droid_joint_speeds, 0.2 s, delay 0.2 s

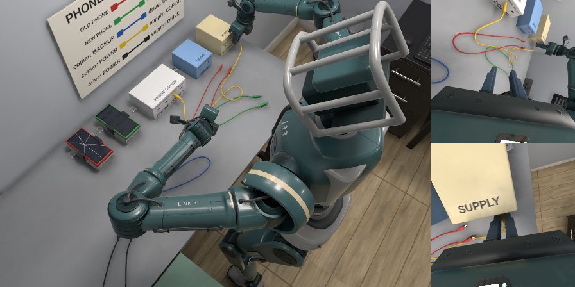R joints 89 51 -111 59 100 -60 6, 582 -449 55, 19 0 -98, -1 -100 0, 10. L joints 91 46 -105 131 52 -37 112, 385 9 161, 33 -66 -67, 1 -71 71, 28. Torso joints 438. Base. Camera -4 568 1122, 27 -44 -85, -80 -60 5

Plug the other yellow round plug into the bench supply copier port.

[0.04, 0.13, -0.02, 0.22, -0.09, 0.03, 0.11, 1.00, 0.00, 0.01, 0.01, 0.02, -0.02, -0.01, 0.02, 0.75, 0.000, 0.000, 0.000, 0.00]
